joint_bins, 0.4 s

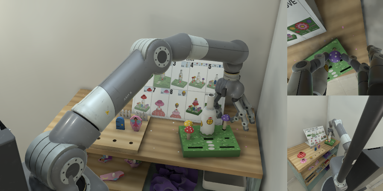R joints -8 59 -19 51 -9 85 46, 796 -10 103, 1 -3 -100, 21 -98 3, 32, tips 0 -29 176, 30 97 176, 0 26 178, -30 94 176. Torso joints 771. Camera -173 -591 828, 57 65 -50, 75 -66 0

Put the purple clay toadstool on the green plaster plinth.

128 130 129 130 130 124 129 29 128 128 128 128 128 128 128 128 128 128 128 128 128
